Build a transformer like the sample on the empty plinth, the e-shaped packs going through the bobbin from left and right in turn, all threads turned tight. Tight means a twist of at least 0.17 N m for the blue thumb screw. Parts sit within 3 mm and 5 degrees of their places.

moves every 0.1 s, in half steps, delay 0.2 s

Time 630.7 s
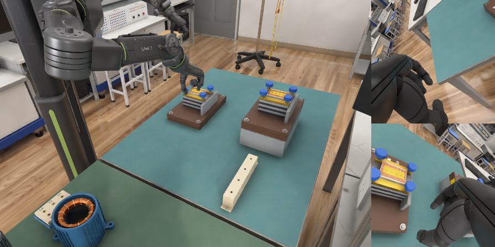C536 R501616451500600500586499550025t512513604i513565605m505536562r492534555l482533550e435556383 L487614588500600500404500528016t514480590i514441592m505464562r492466555l482467550e404554635

R502494484
hold
hold
hold
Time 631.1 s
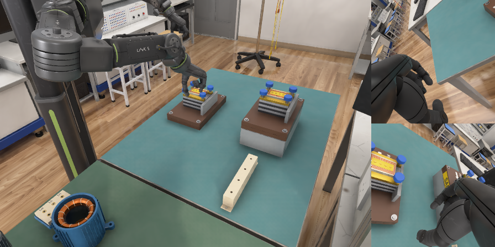C536 R503614445500600500588500548025t512513604i513565605m505536562r492534555l482533550e430555381 L488615588500600500404500528016t514480590i514441592m505464562r492466555l482467550e404554635

hold
hold
hold
hold
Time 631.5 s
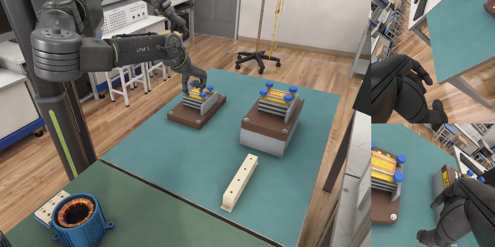C536 R503614445500600500588500548025t512513604i513565605m505536562r492534555l482533550e430555381 L488614588500600500404500528016t514480590i514441592m505464562r492466555l482467550e404554635

hold
hold
hold
hold
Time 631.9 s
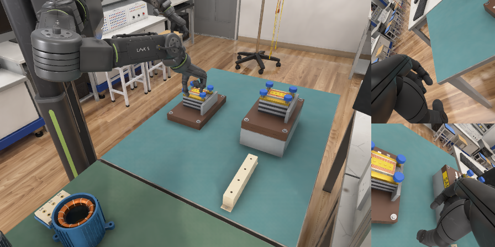C536 R503614445500600500588500548025t512513604i513565605m505536562r492534555l482533550e430555381 L488614588500600500404500528016t514480590i514441592m505464562r492466555l482467550e404554635

done
